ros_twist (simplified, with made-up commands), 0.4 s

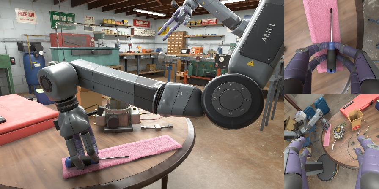R 628 -55 473, -10 80 -60, 90 -19 -40, 151, tips 22 -87 176, 22 87 176, -22 87 176, -22 -87 176. L 462 549 32, -11 -22 -97, -89 46 0, 15, tips 22 16 175, 22 -18 175, -22 -24 176, -22 25 176. Camera -22 779 385, 70 -67 -27, -69 -73 2

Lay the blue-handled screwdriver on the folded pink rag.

right_twist: {linear: {x: 0.000, y: 0.000, z: 0.000}, angular: {x: 0.00, y: 0.00, z: 0.00}}
right_gripper: {position: 0.151}
right_thumb: {thumb_x: 0.000, thumb_y: 0.000, thumb_z: 0.000}
right_index: {index_x: 0.000, index_y: 0.000, index_z: 0.000}
right_middle: {middle_x: 0.000, middle_y: 0.000, middle_z: 0.000}
right_ring: {ring_x: 0.000, ring_y: 0.000, ring_z: 0.000}
left_twist: {linear: {x: 0.000, y: 0.000, z: 0.000}, angular: {x: 0.00, y: 0.00, z: 0.00}}
left_gripper: {position: 0.047}
left_thumb: {thumb_x: 0.000, thumb_y: 0.038, thumb_z: 0.003}
left_index: {index_x: 0.000, index_y: -0.044, index_z: 0.003}
left_middle: {middle_x: 0.000, middle_y: -0.026, middle_z: 0.001}
left_ring: {ring_x: 0.000, ring_y: 0.021, ring_z: -0.001}
